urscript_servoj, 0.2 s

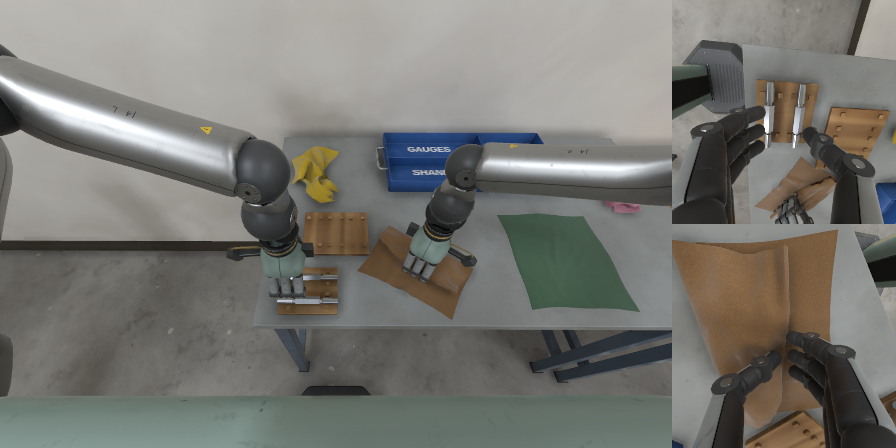R joints 87 43 -110 108 -69 -5 8, 452 -206 31, -6 4 -100, -82 56 7, 5, tips 0 -12 144, 23 12 147, 0 11 147, -23 11 147. L joints 102 25 -112 128 -71 -6 11, 390 92 120, 8 0 -100, 100 1 8, 43, tips 0 31 145, 23 -30 147, 0 -30 147, -23 -30 147. Torso joints 815. Base. Head 0 54. Camera 128 0 672, 58 0 -81, 0 -100 0
servoj([1.5165, 0.7429, -1.9239, 1.8810, -1.2019, -0.0842, 0.1429]) # right
rq_move(244) # right
set_thumb([0.000, -0.012, 0.144]) # right
set_index([0.023, 0.012, 0.147]) # right
set_middle([0.000, 0.011, 0.147]) # right
set_ring([-0.023, 0.011, 0.147]) # right
servoj([1.7823, 0.4357, -1.9528, 2.2392, -1.2374, -0.1028, 0.1991]) # left
rq_move(168) # left
set_thumb([0.000, 0.031, 0.145]) # left
set_index([0.023, -0.030, 0.147]) # left
set_middle([0.000, -0.030, 0.147]) # left
set_ring([-0.023, -0.030, 0.147]) # left
set_torso([0.815])
set_base([0.000, 0.000, 0.0000])
set_head([-0.0007, 0.9487])

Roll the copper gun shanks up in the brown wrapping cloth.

servoj([1.5206, 0.7463, -1.9199, 1.8861, -1.2066, -0.0815, 0.1518]) # right
rq_move(239) # right
set_thumb([0.000, -0.014, 0.145]) # right
set_index([0.023, 0.012, 0.146]) # right
set_middle([0.000, 0.012, 0.147]) # right
set_ring([-0.023, 0.012, 0.146]) # right
set_base([0.000, 0.000, 0.0002])
set_head([-0.0026, 0.9487])
